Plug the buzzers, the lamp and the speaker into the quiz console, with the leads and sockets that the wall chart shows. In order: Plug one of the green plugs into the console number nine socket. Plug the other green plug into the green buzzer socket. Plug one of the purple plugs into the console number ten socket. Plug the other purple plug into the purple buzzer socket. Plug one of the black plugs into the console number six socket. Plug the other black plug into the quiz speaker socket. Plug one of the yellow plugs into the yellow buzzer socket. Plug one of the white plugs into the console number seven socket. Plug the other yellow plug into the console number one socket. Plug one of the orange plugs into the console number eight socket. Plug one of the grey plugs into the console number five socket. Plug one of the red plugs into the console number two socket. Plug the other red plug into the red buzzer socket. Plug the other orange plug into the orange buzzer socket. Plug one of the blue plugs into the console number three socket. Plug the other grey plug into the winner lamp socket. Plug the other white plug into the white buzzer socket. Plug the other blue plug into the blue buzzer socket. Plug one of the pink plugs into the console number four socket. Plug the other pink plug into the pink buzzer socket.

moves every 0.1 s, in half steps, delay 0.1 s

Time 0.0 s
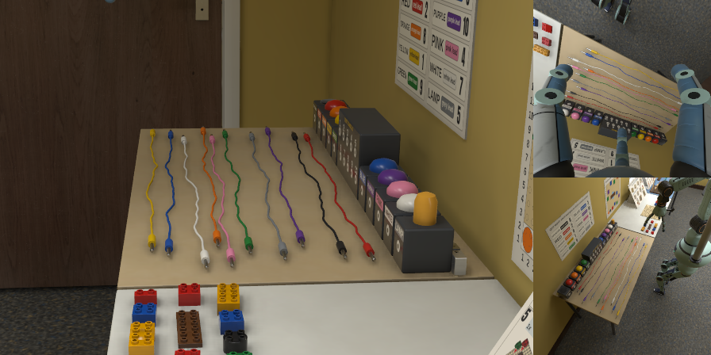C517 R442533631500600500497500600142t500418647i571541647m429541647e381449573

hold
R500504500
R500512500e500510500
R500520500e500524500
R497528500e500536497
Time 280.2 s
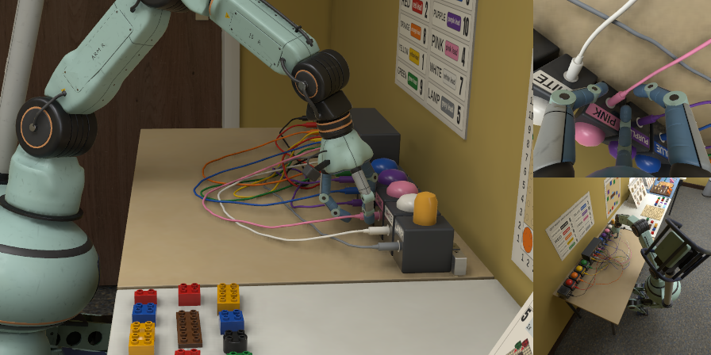C517 R548625614533595502472507596050t500462647i530518647m481519645e462532657

R497488503502500496500t500493500i508504500m473510500
R496474504t500499500i501500500m472510499
R484458504500502503500i499500500m472509498
R473448504500504508500m473504498
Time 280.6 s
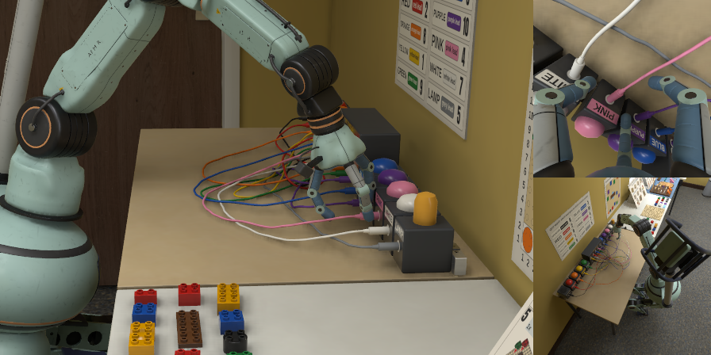C517 R546622614535593503472507596078t500451647i543525647m468526646e459529658

R459444506500504514500i499500500
R447444509501504518500m498497500
R439448511500506520500m511495502
R433454514500506520500m514495502
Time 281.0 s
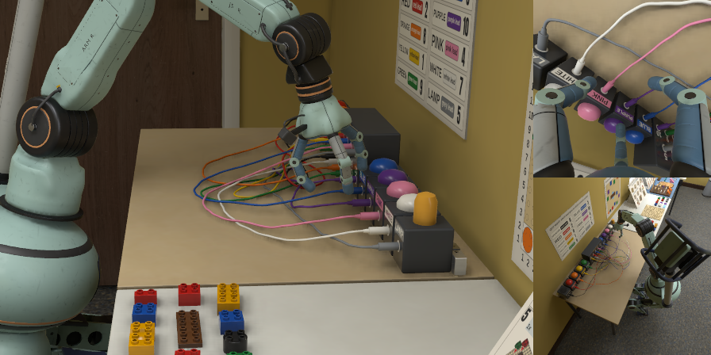C517 R536609616526597502474505596092t500451647i542525647m444529645e453524662

R430456517500504520500m511496502
R430456517500504520500m506498501
R430456517500504520500m503499500
R433458517500504520500
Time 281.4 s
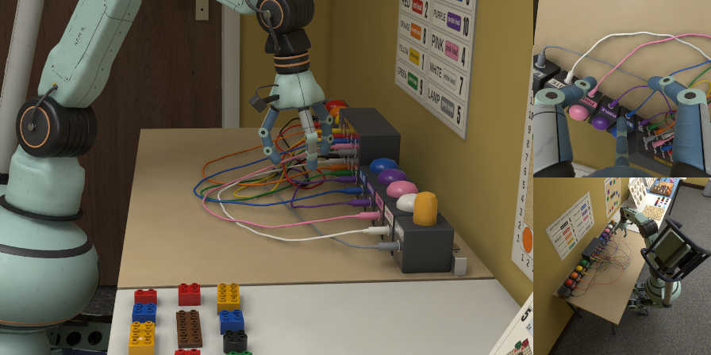C517 R521600619513599501477502597083t500451647i542525647m457524647e445520667

R440462516498504518500
R450470512498504516500
R464480509500502511500
R476486507501502507500
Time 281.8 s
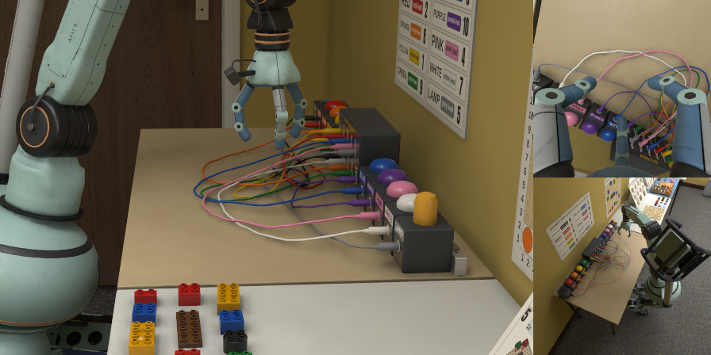C517 R509592622502600499480501598082t500451647i542525647m458524646e438516672

hold
R497498500500500503500
hold
hold
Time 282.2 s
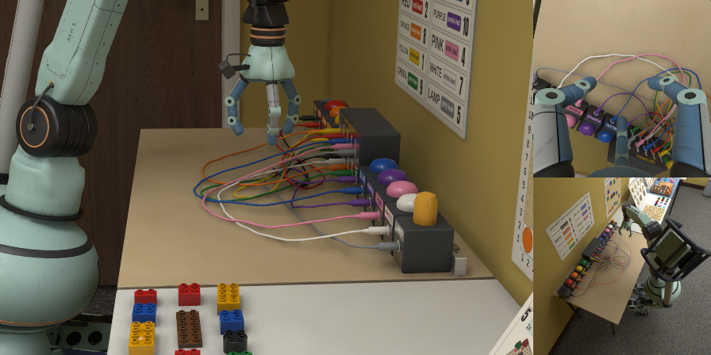C517 R507591623500600500480500598082t500451647i542525647m458524646e437516673

hold
hold
hold
hold
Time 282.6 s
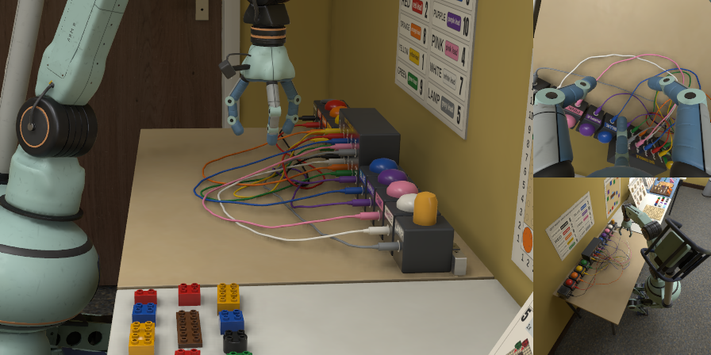C517 R507591623499600500480500598082t500451647i542525647m458524646e437516673

hold
hold
hold
